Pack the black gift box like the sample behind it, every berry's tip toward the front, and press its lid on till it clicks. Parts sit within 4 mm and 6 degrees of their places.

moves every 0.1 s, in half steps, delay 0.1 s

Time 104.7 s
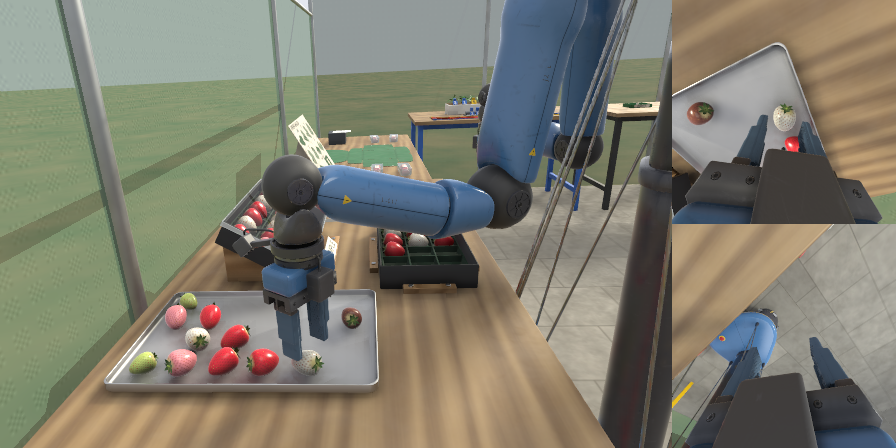C520 R610589573500600500554500584071e637555502 L489597383500600500440500420045e562554411

L502524500500498500500
L502528500
L500528500
L500520500
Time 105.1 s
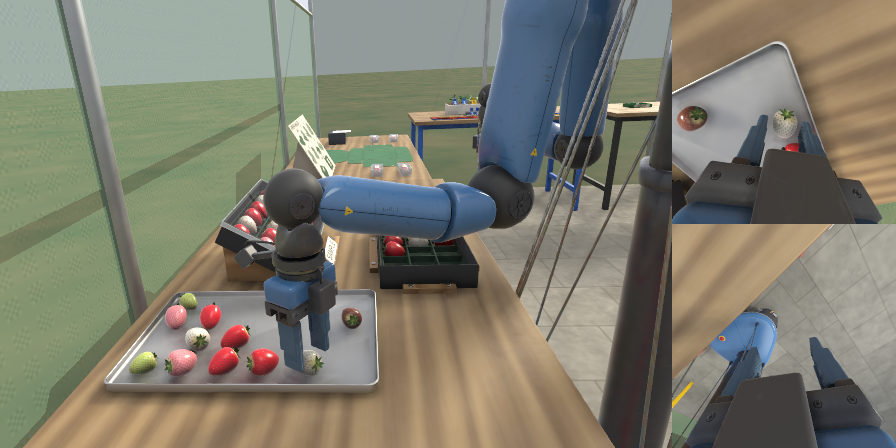C520 R610589573500600500554500584071e637555502 L489603383500600500441500420045e563554411

L500510500500500500485
L500504500
hold
hold
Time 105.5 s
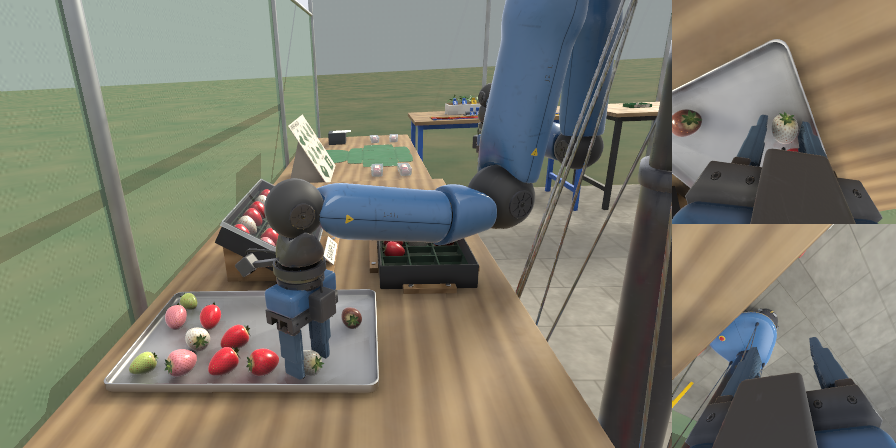C520 R610589573500600500554500584071e637555502 L489605383500600500441500420045e563554411

hold
hold
L500496500
L500486500
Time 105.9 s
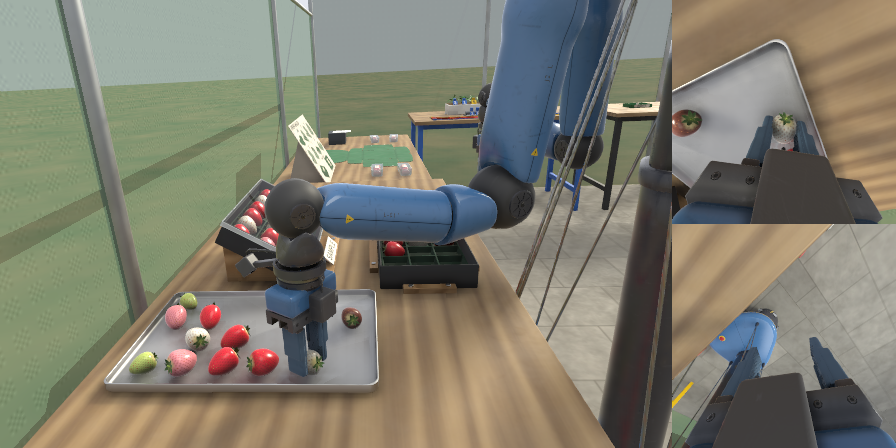C520 R610589573500600500554500584071e637555502 L489605383500600500441500420032e563554411

L500470500
L503450505500504500500
L507436515500512500500
L520446537500528500500
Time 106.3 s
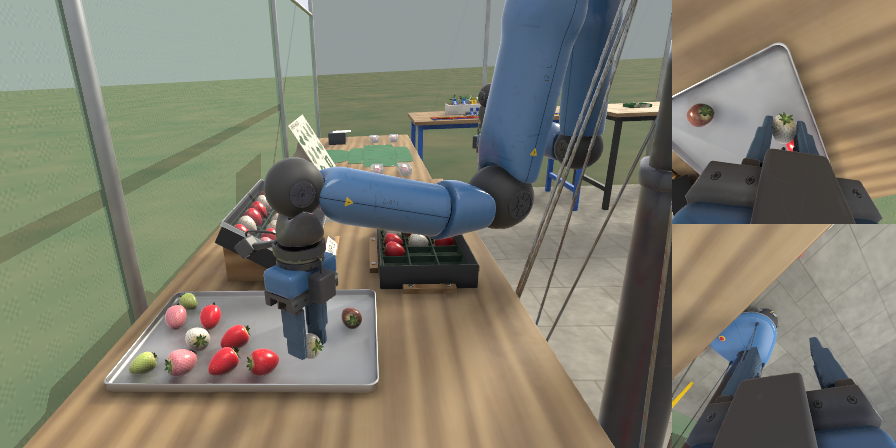C520 R610589573500600500554500584071e637555502 L490596384500600500439500421032e563554411

L536466562502546500500
L549484586502566500500
L558498602500578500500
L562502609500582500500
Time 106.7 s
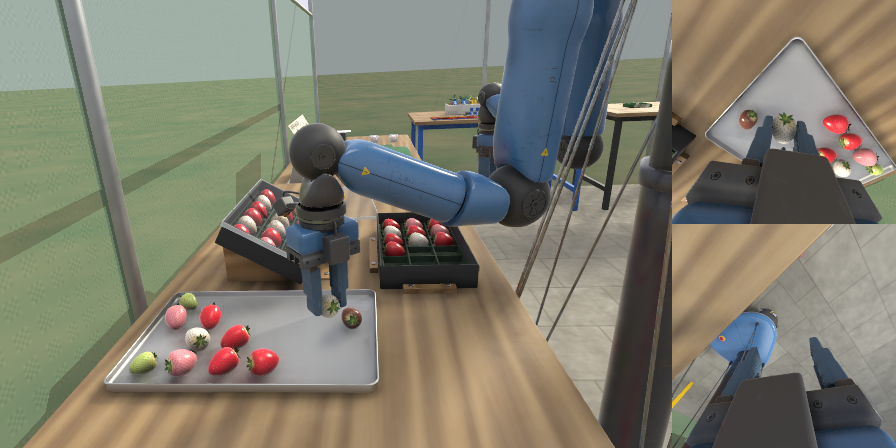C520 R610589573501600500554500584071e637555502 L498590399500600500412500452032e570555415

L562500609502584500500
L562498609502586498500
L564498609500586498500
L564500609502584500500
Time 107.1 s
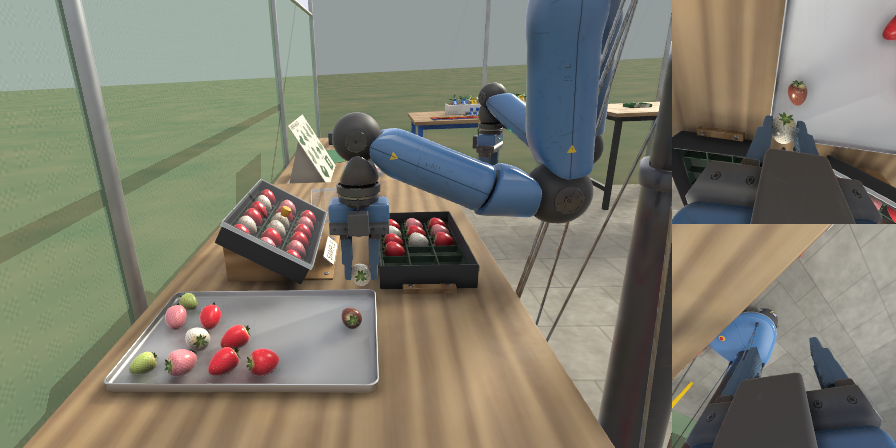C520 R610589573501600500554500584071e637555502 L512590423500600499401500515032e586555416

L564500609502584500500
L564500609502584500500
L564502609502584498500
L564502609502584498500
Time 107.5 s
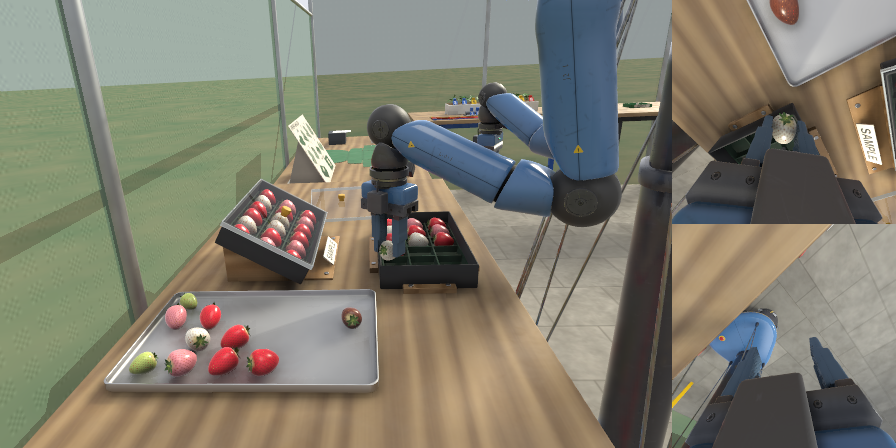C520 R610589573500600500554500584071e637555502 L527589447499600499430500572032e592553408

L562502608502584500500
L558506602502578498500
L552510591502568498500
L539514567502550498500
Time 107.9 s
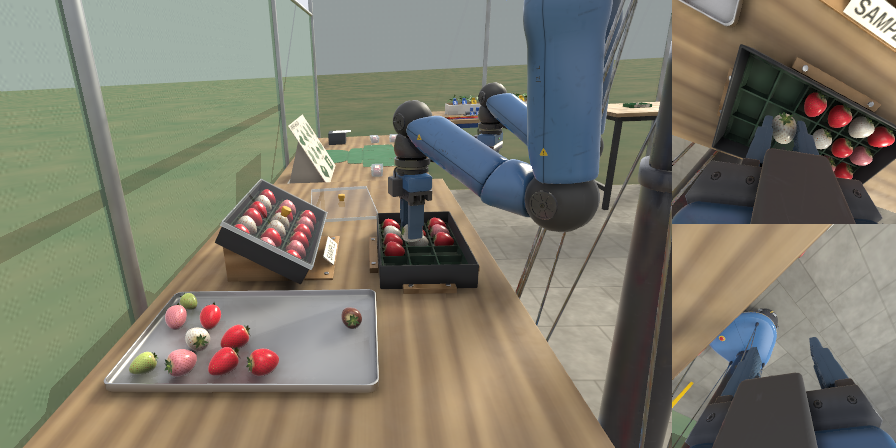C520 R610589573501600500554500584071e637555502 L540590470500600499484501599032e584554406

L523516542502532498500
L510510520502516500500
L503502505502504500500
hold
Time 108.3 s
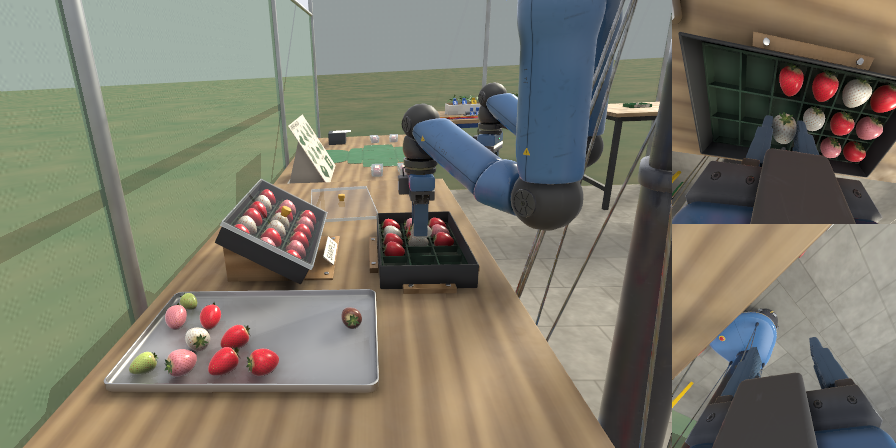C520 R610590573500600500554500584071e637555502 L545593478500600499506501600032e580555409

hold
hold
hold
hold
L500516500
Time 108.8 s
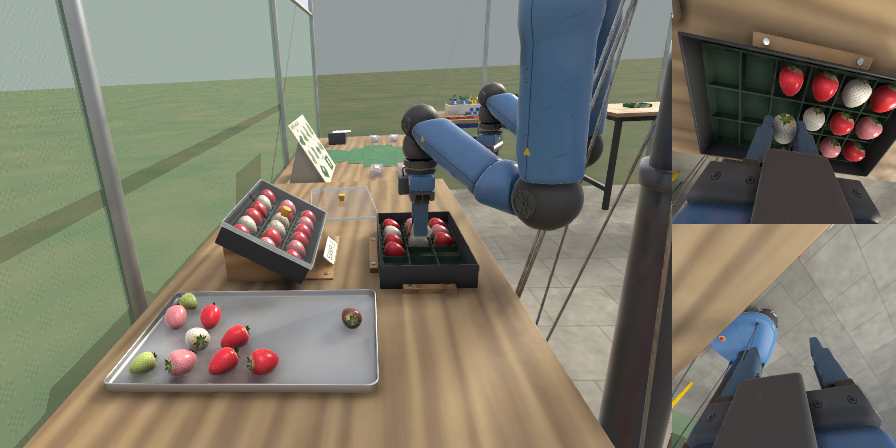C520 R610590573500600500554500584071e637555502 L544593478500600500505500600032e580555409

L500534500
L500540500
L500536500
L500528500
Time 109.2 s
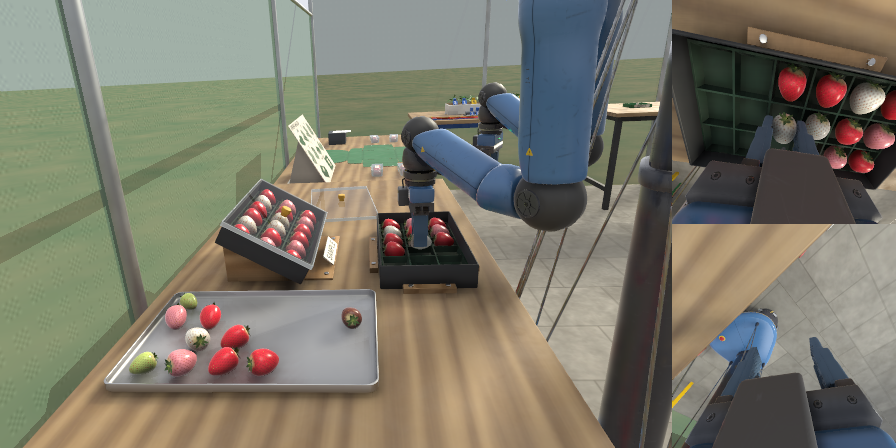C520 R610589573500600500554500584071e637555502 L544600478500600500505500600032e580555408

L500518500
L500508500
L500504500500502500504
hold
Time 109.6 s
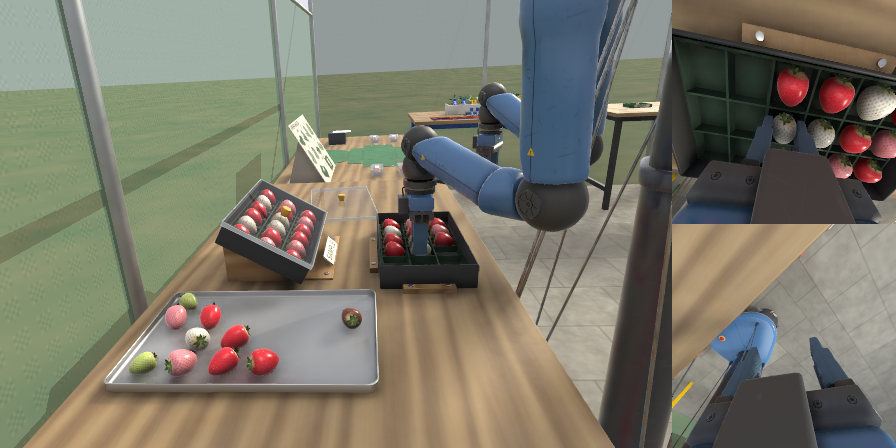C520 R610589573500600500554500584071e637555502 L544603478500600500505500600032e581555407

hold
hold
L500496500
L500486500
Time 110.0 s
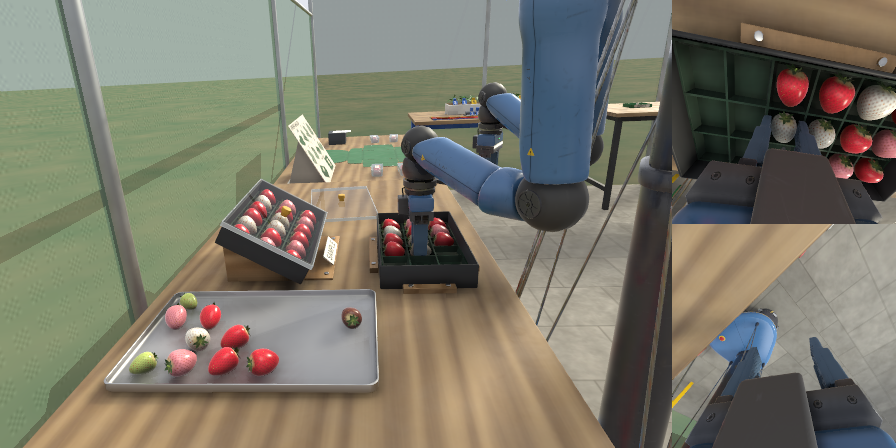C520 R610589573500600500554500584071e637555502 L544604478500600500506500600036e581555407

L500472500
L499458496
L494450491500498500500
L480464476500494500500
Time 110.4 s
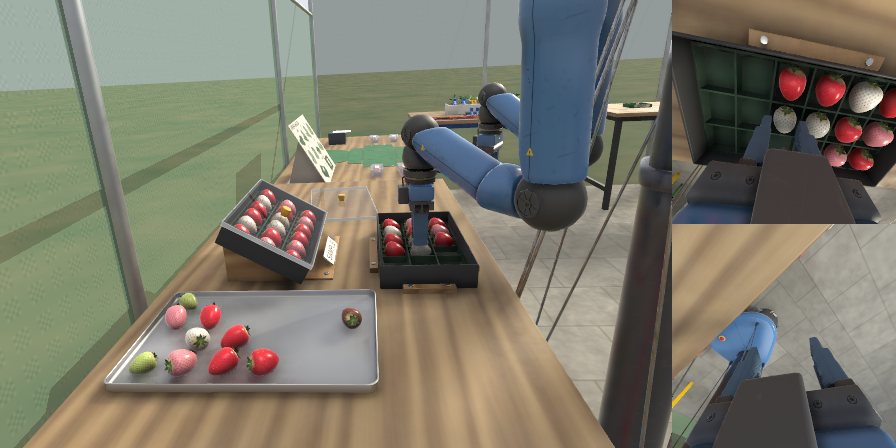C520 R610589573500600500554500584071e637555502 L544596477500600500506500600036e581555408

L466482456500490500509
L449494431500486500500
L434500412500482500500
L427500405500480500500
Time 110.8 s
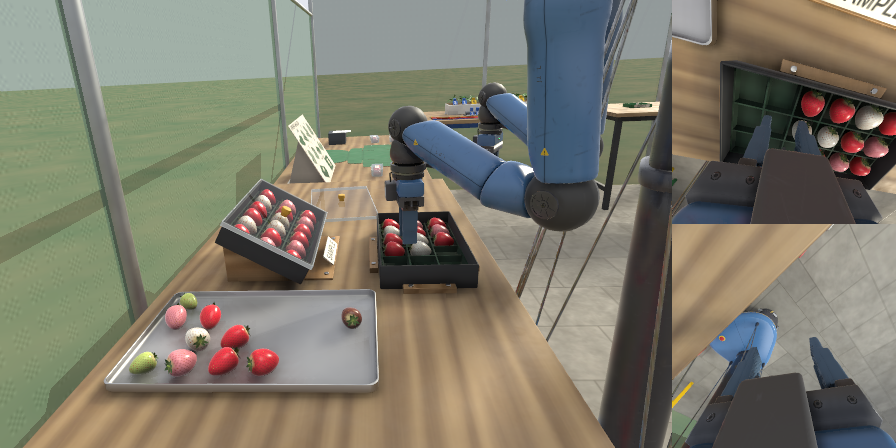C520 R610590573500600500554500584071e637555502 L535593465501600500497500600036e584554406

L426500401498480500500
L426500401498480502500
L424500404498480502500
L424500402498478502500
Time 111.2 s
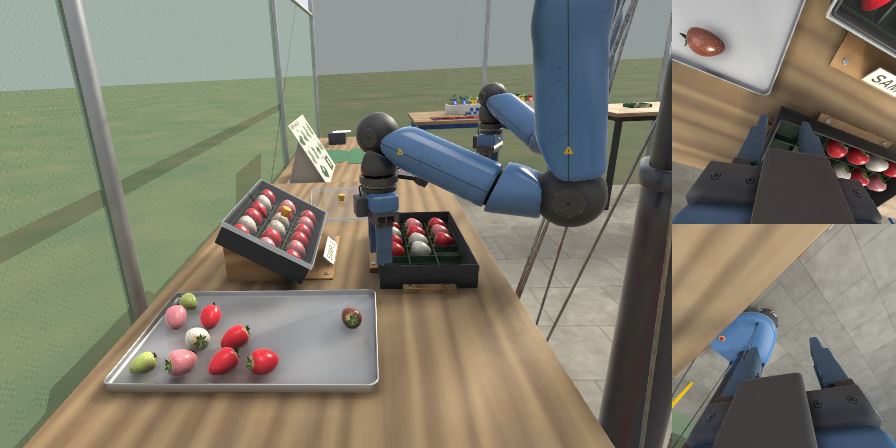C520 R610589573500600500554500584071e637555502 L519592444501600501481499598045e589554410

L423500400498478500500
L423500400498480500500
L423500400496480501500
L424500402496480501500
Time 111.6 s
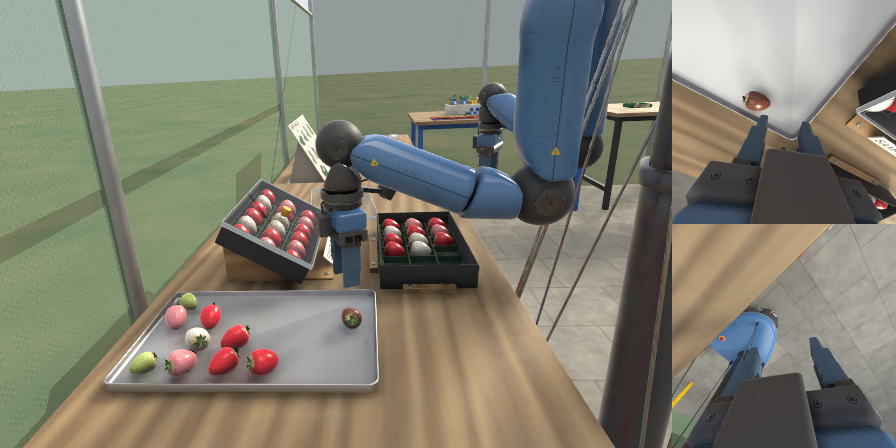C520 R610589573500600500554500584071e637555502 L502592422501600501466499594045e580555416

L424500402498480500500
L424500402498480500500
L424502404498480502500
L428510409498480502500
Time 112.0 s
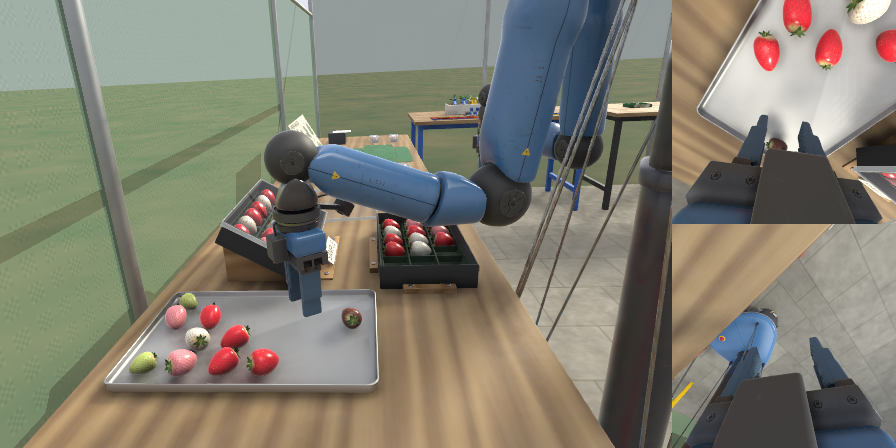C520 R610589573500600500554500584071e637555502 L485593400501600501452500588045e563554414

L438518419498484500500
L455520442498488500500
L472516465498492500500
L486510484
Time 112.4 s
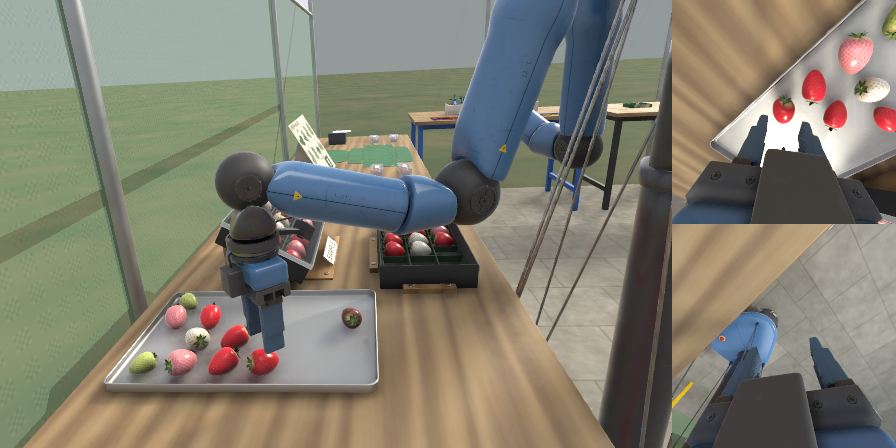C520 R610589573500600500554500584071e637555502 L474597385501600500442500582045e549551408

hold
hold
hold
hold
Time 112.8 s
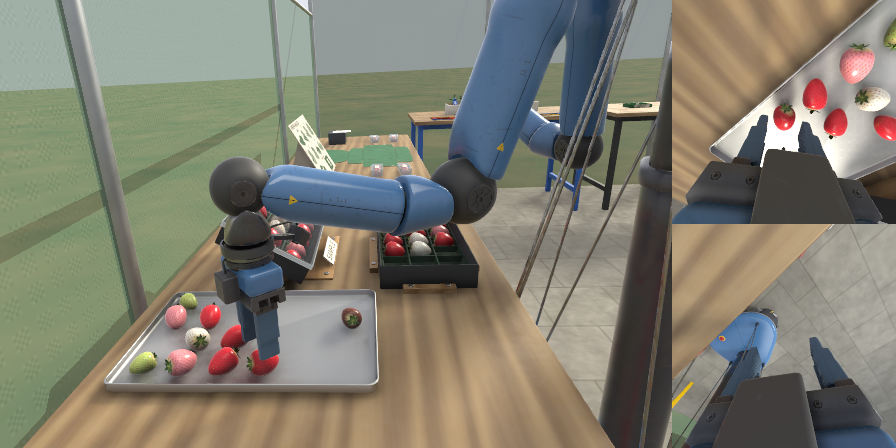C520 R610589573500600500554500584071e637555502 L473597383500600500442500581045e548550407

hold
hold
L500512500
L500526500
L500530500
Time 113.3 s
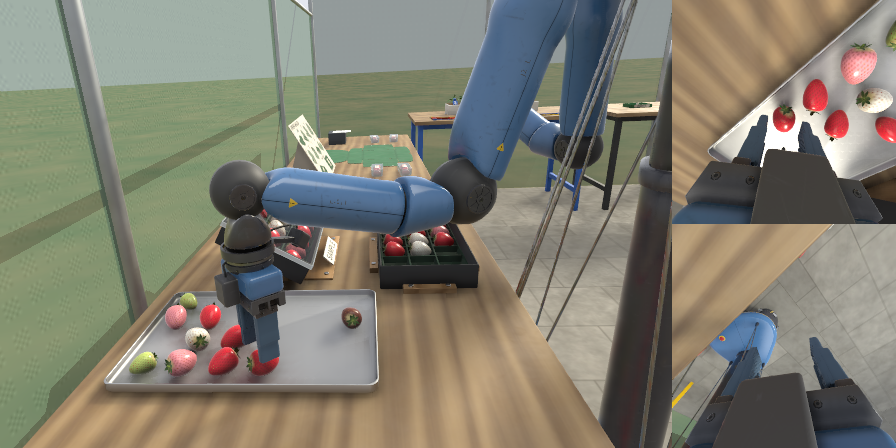C520 R610589573500600500554500584071e637555502 L473599383500600500442501581045e548550407

L500526500
L500520500
L500512500500500502486
hold
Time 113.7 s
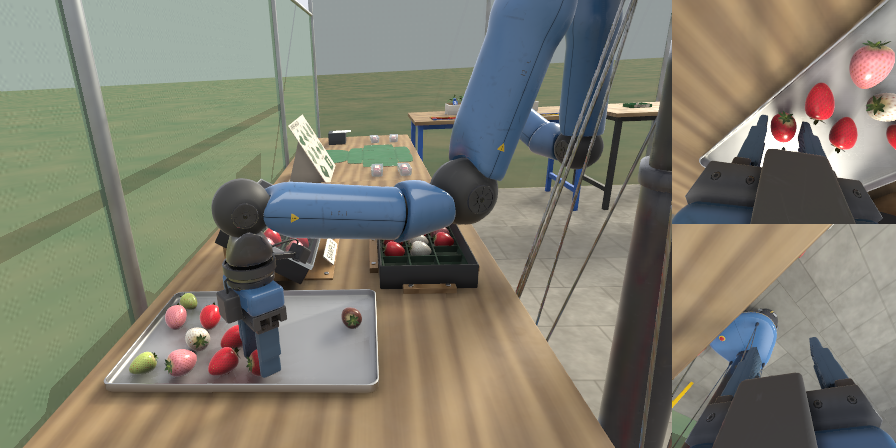C520 R610589573500600500554500584071e637555502 L472605383500600500442500581045e548550407

hold
hold
L500498500
L500486500
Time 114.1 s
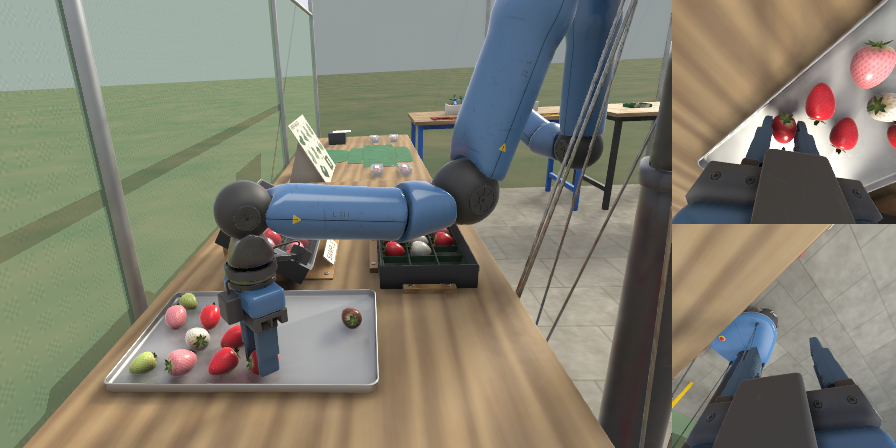C520 R610589573500600500554500584071e637555502 L472605383500600500442500581032e549550408

L500470500
L505448505500502500500
L513434514
L532444534500506498500
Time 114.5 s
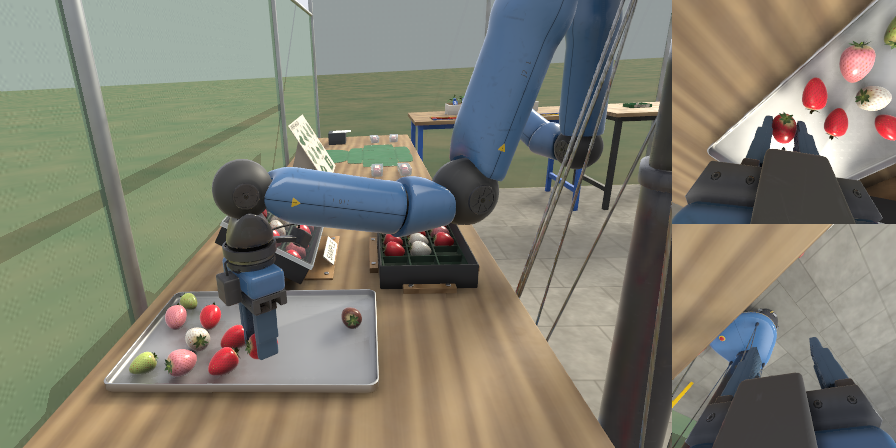C520 R610589573501600500554500584071e637555502 L473596384499600500442500582032e549550408

L550464555500512498500
L569484575502516500500
L582496589502518500500
L587502594500520500500
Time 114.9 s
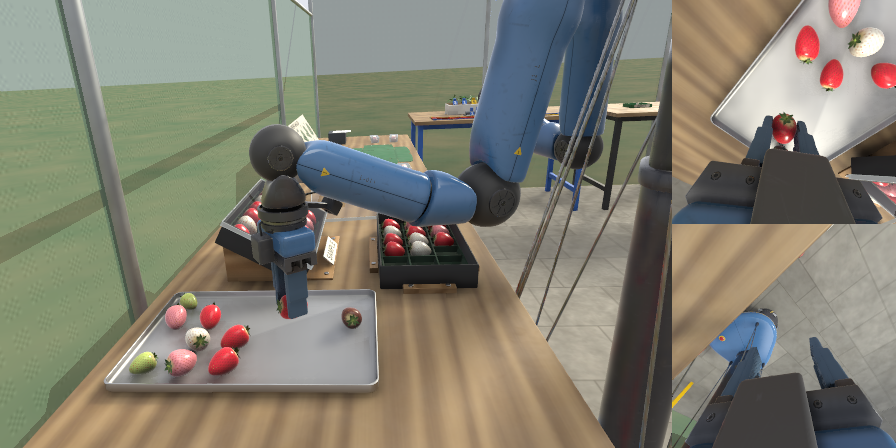C520 R610589573501600500554500584071e637555502 L486590398500600500450500587032e558553412

L587506594500520500500
L589504593502520498500
L587500594502520498500
L587498594502520500500
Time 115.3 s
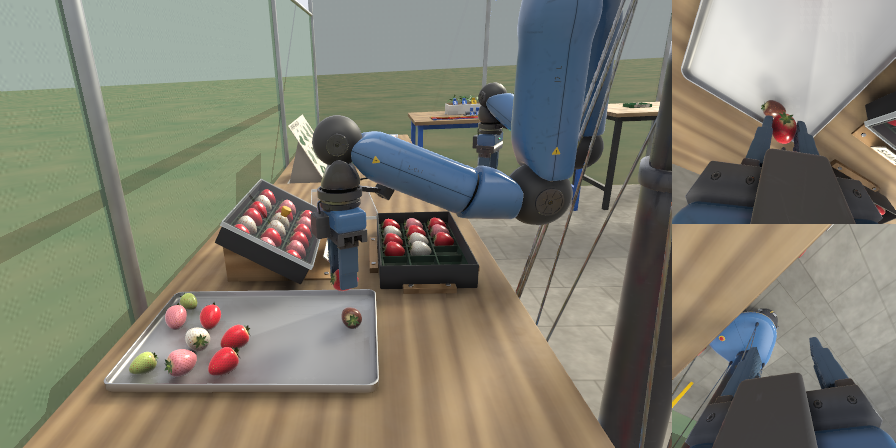C520 R610589573501600500554500584071e637555502 L505590419500600500464500593032e579555416

L587498594502520500500
L587500594502518500500
L585502594502518500500
L586502596502520500500
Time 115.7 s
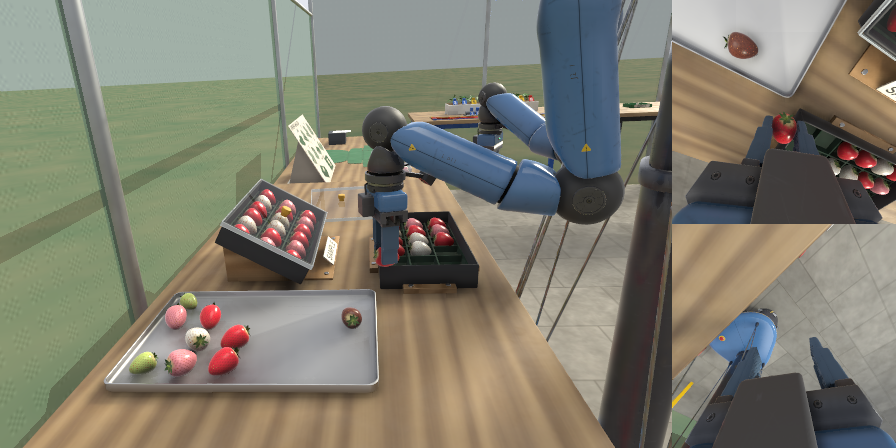C520 R610589573500600500554500584071e637555502 L525589440499600500478500598032e594553409

L588500596502520498500
L588500596502520498500
L585502594502520500500
L580508589502518498500
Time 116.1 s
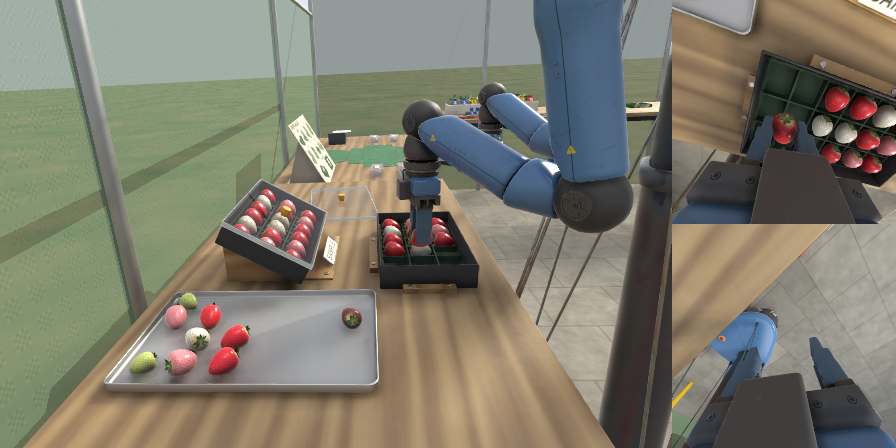C520 R610589573501600500554500584071e637555502 L544589460499600499494501600032e591552399

L574512580502516498500
L554514560502512498500
L533516538502508498500
L516510519
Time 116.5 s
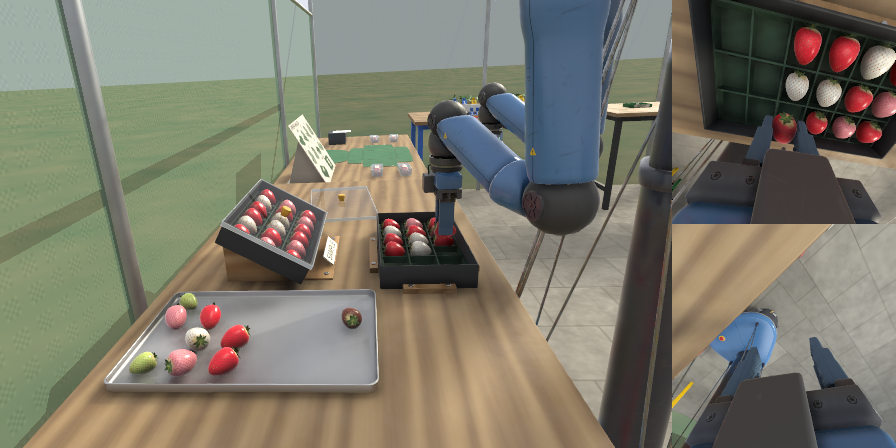C520 R610590573500600500554500584071e637555502 L558592475500600499504501600032e581554401

hold
hold
hold
L500500500
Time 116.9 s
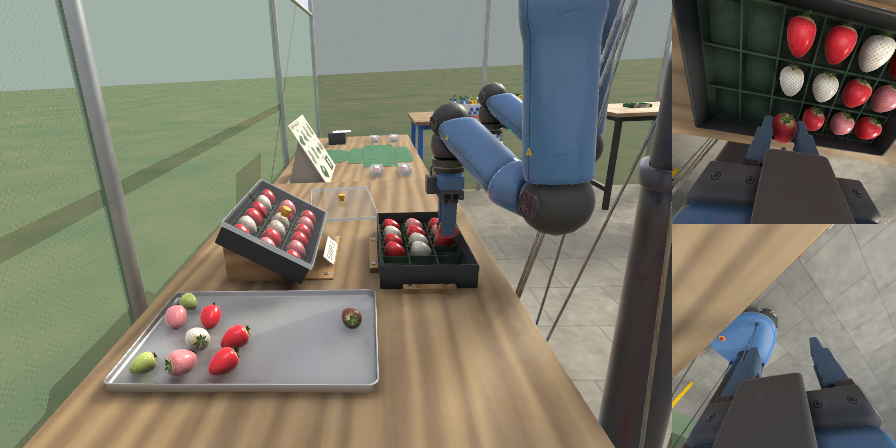C520 R610589573500600500554500584071e637555502 L559593477500600500505500600032e580554402

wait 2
L500516500
L500534500
L502540500
L502536500
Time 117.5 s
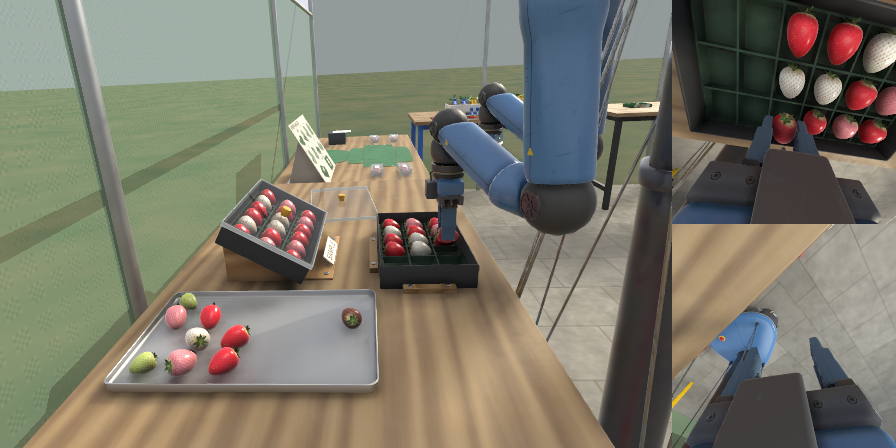C520 R610589573500600500554500584071e637555502 L559597477500600500505500600032e580554402

L500528500
L500518500
L500510500
L500504498500500500504
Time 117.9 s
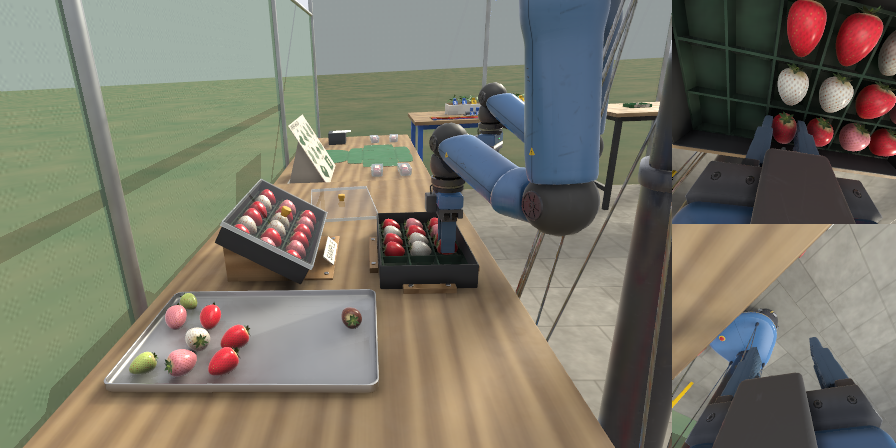C520 R610589573500600500554500584071e637555502 L559603477500600500505500600032e581554401

hold
L500498500
hold
L500496500
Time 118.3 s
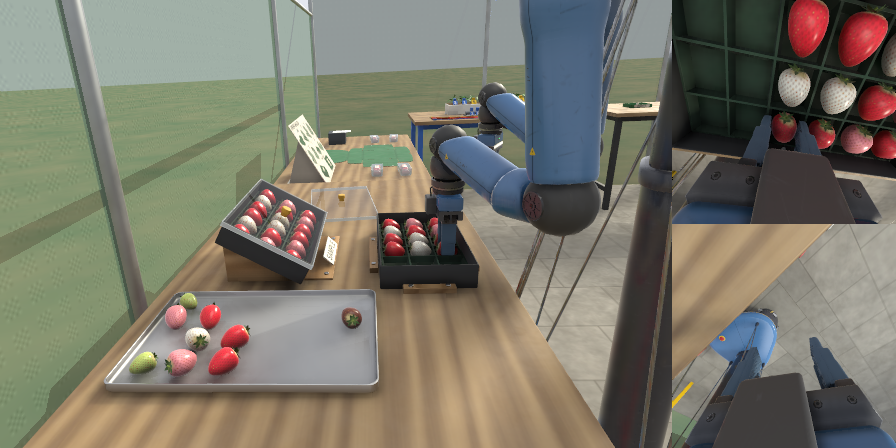C520 R610589573500600500554500584071e637555502 L559604477500600500505500600036e581554400

L500486500
L500472500
L498458498500498500500
L491450494500494500500
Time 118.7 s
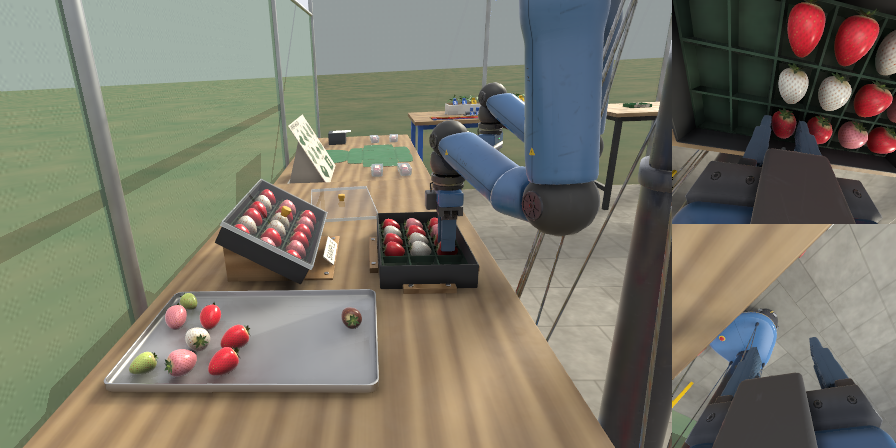C520 R610589573500600500554500584071e637555502 L559600477500600500505500600036e581554401

L471464480500484500500
L447484462500470500509
L423496445500458500500
L404500434498448500500
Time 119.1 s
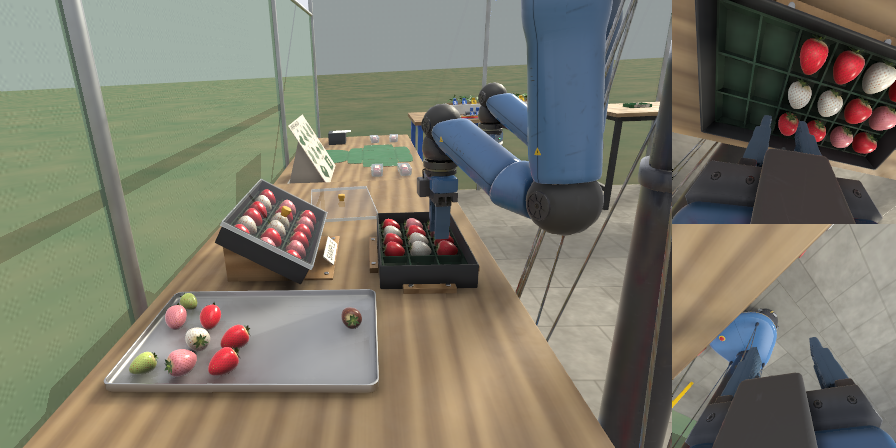C520 R610590573500600500554500584071e637555502 L552593472500600501492499600036e583554401

L397500430498442502500
L395500428498442502500
L393500429498442502500
L395500428498442500500
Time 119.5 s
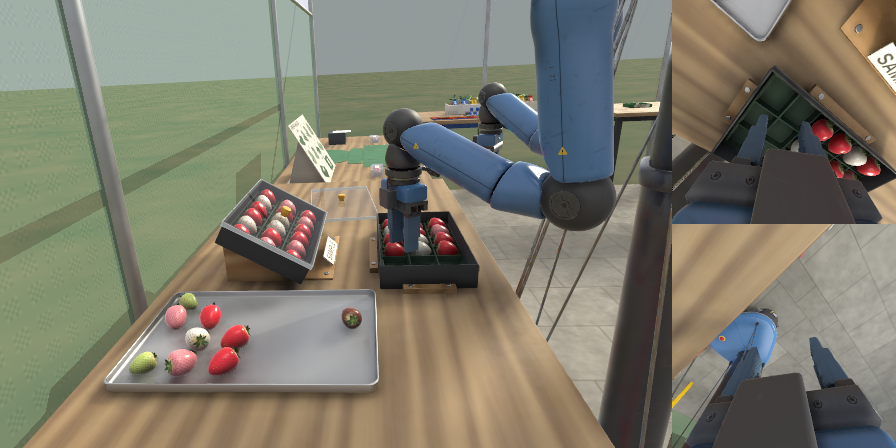C520 R610589573500600500554500584071e637555502 L530593457500600501452500588045e588554406

L394500426498442500500
L392500427498442502500
L392500427498440502500
L393500429498440502500
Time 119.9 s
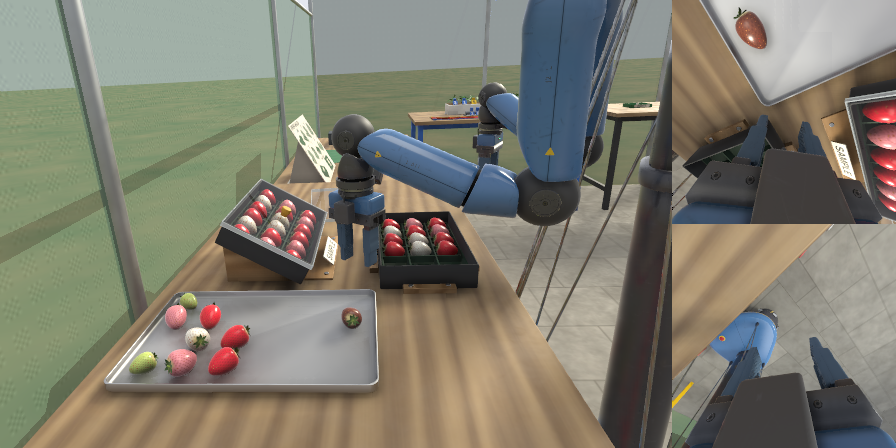C520 R610589573500600500554500584071e637555502 L507593441501600501419500558045e579555415

L391500429498442500500
L391500429498442500500
L391498429498442502500
L389498431498442502500
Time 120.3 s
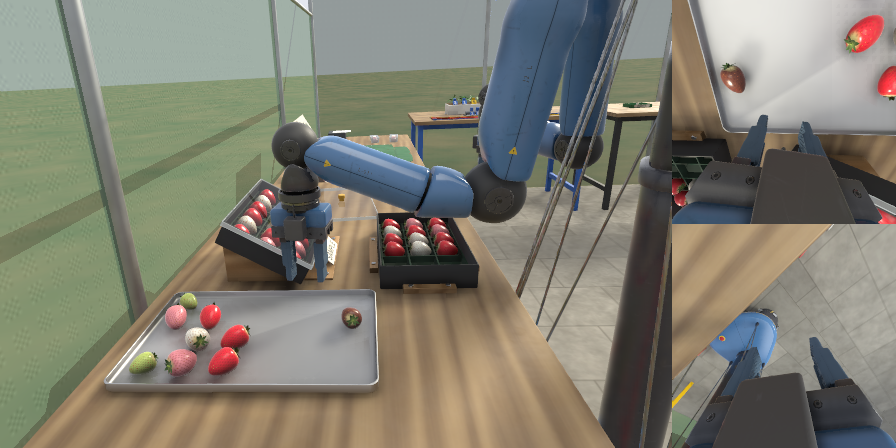C520 R610589573500600500554500584071e637555502 L484593425501600501401501517045e560554418

L391500431498442500500
L391500431498442500500
L398508436498444502500
L410516443498452502500
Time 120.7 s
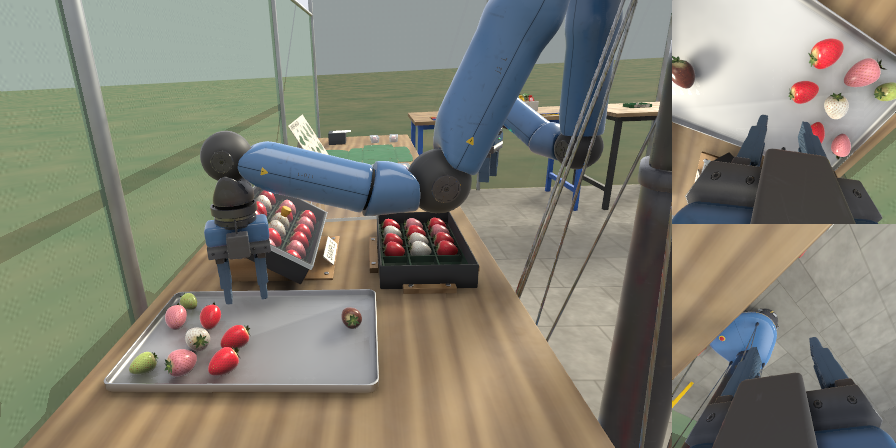C520 R610589573500600500554500584071e637555502 L460593410501600500404501473045e538547414

L434518459498464502500
L458516476500478502500
L481512490500490502500
hold
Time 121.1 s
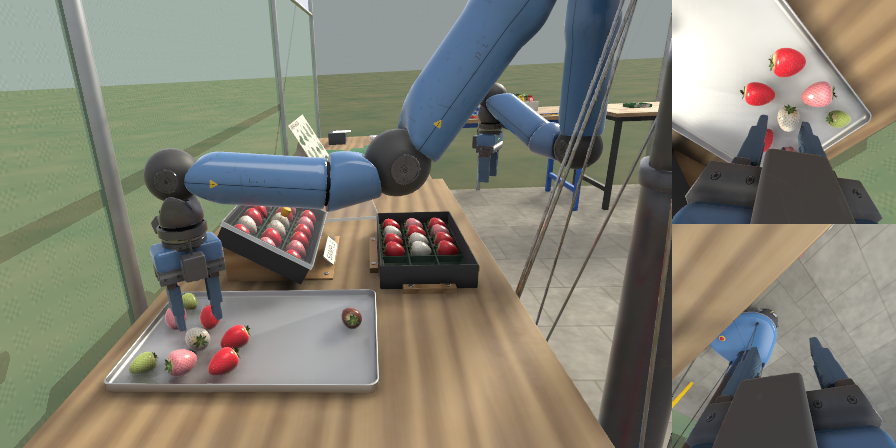C520 R610589573500600500554500584071e637555502 L445597400501600500415501447045e524538410

hold
L498498502
hold
hold
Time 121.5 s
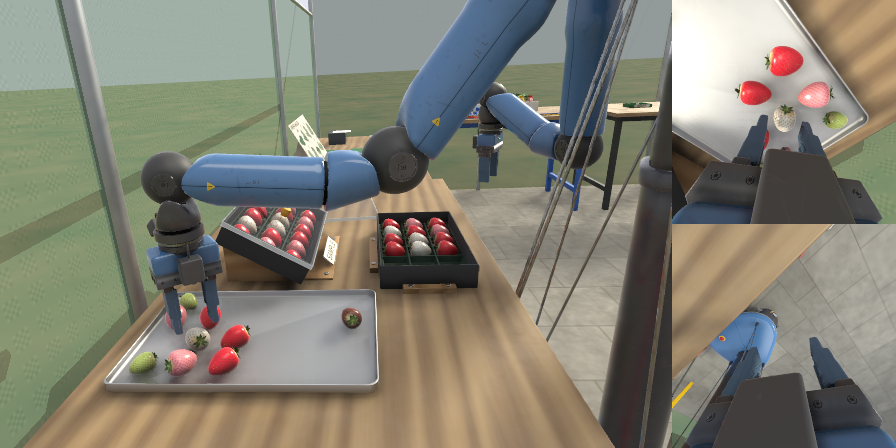C520 R610589573500600500554500584071e637555502 L444597400500600500416500446045e523538410

hold
L500512500
L500526502500502500500
L500530502
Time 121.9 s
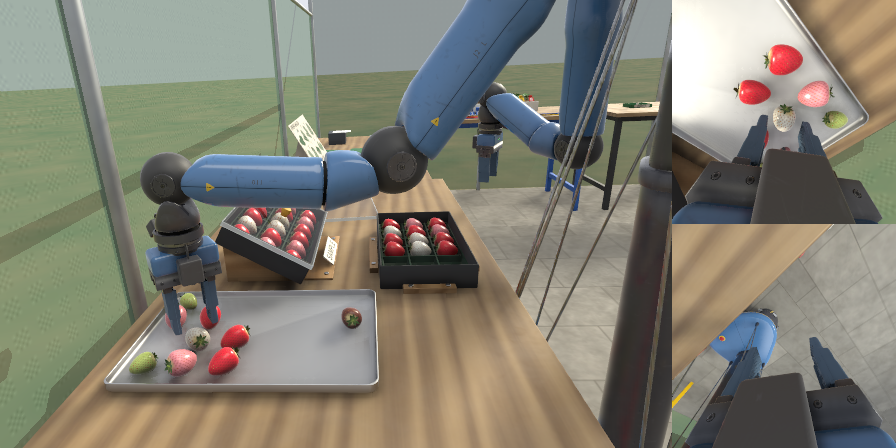C520 R610589573500600500554500584071e637555502 L444599400500600500416500446045e523538410

L500526500
L500518498
L500510500500500500485
L500504500
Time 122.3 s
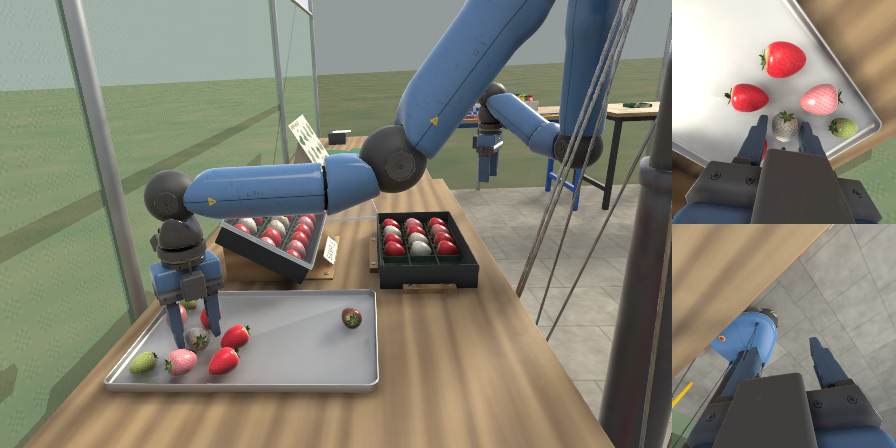C520 R610589573500600500554500584071e637555502 L444604400500600500415500447045e523538410

hold
hold
hold
hold
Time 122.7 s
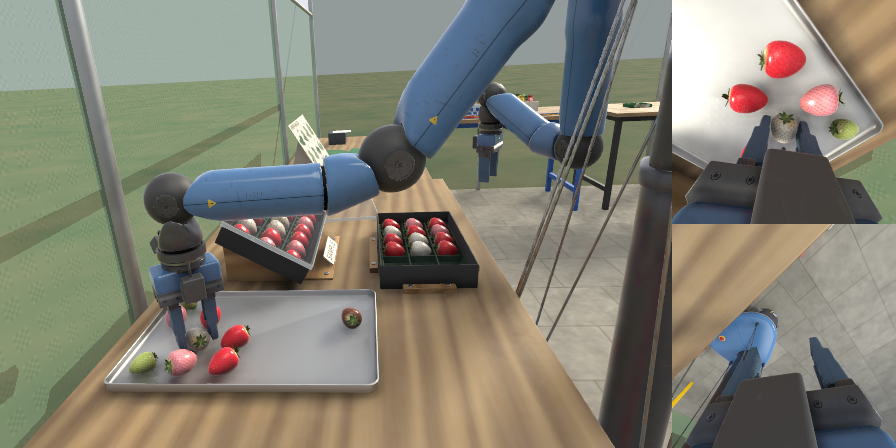C520 R610589573500600500554500584071e637555502 L444605400500600500415500447038e523537410

L500498500
L500486500
L502472502
L507452503500502500500
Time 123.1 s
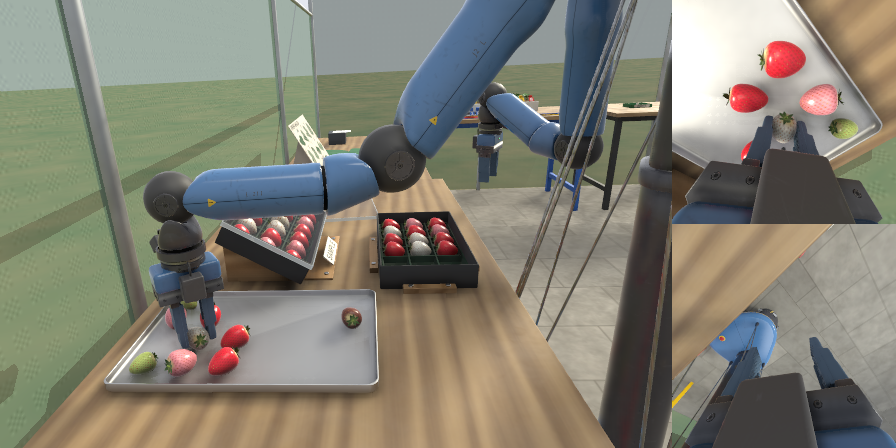C520 R610589573500600500554500584071e637555502 L444604400500600500415500447032e523537410

L512436508500508500500
L532442524500524500500
L555462539500540500500
L579482555500554500500
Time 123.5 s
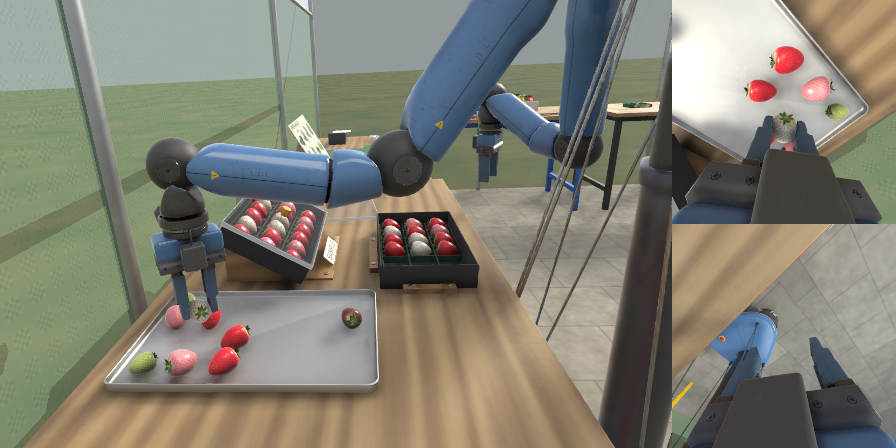C520 R610589573501600500554500584071e637555502 L447592403500600500411500455032e527540411

L594496566500566498500
L601502571500572498500
L603502572500574500500
L603502570500574500500
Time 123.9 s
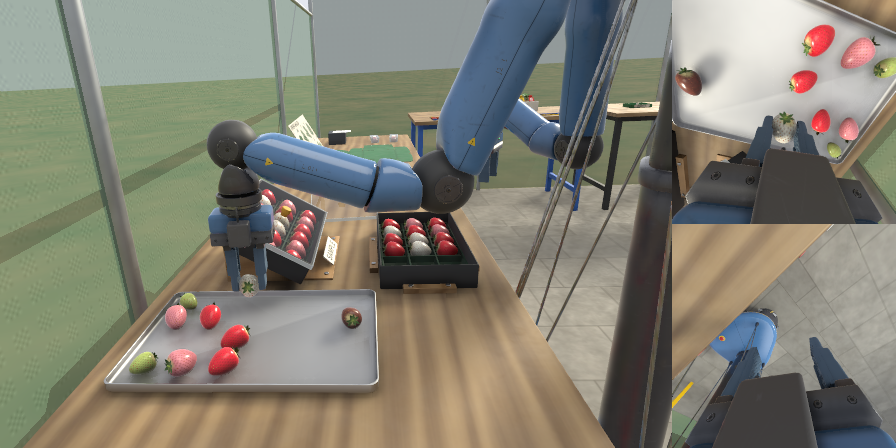C520 R610589573501600500554500584071e637555502 L467589416500600500400500501032e545549416

L603502570500572498500
L601504573502572498500
L599506573502574498500
L598506575500574498500
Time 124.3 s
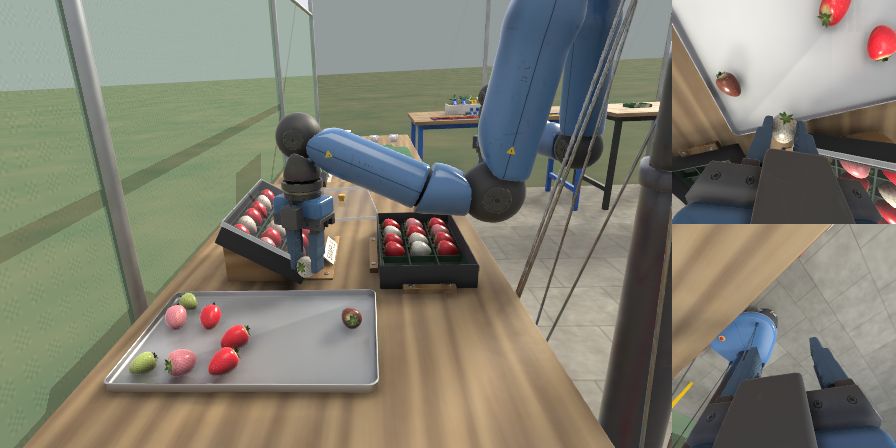C520 R610589573501600500554500584071e637555502 L489590432499600500416499554032e565554418

L597504580500574498500
L595502582502574498500
L595500580502572500500
L587504573502566500500
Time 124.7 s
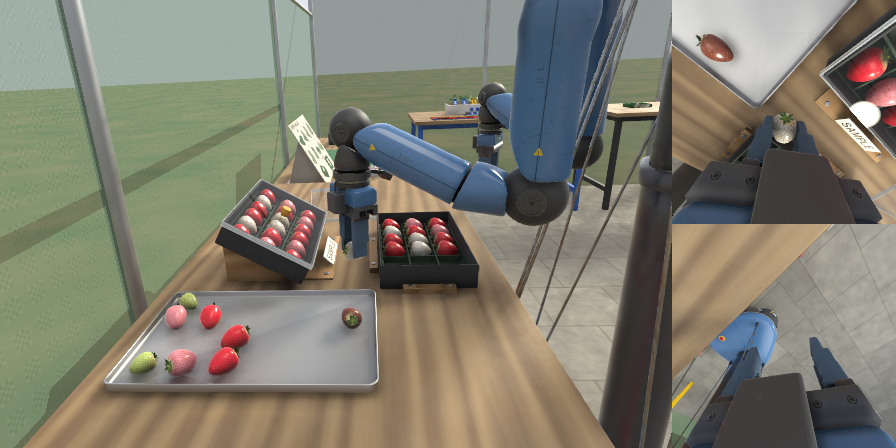C520 R610589573501600500554500584071e637555502 L508590447500600499451500587032e579555415

L577510565502560498500
L556514550500544498500
L533514532500528498500
L515510515
